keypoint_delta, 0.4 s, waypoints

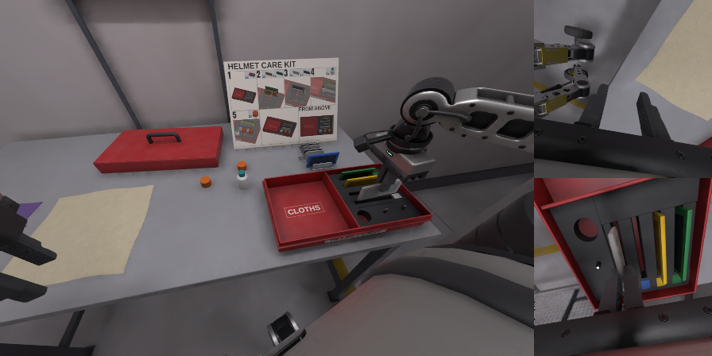R 289 325 303, 12 99 2, -19 0 98, 5. L -313 261 80, 0 100 0, -48 0 88, 40. Base. Head -28 45. Camera 413, 0 70 71, 100 0 0

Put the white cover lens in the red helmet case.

R499508501501500504503500495 L500500500 B500500500
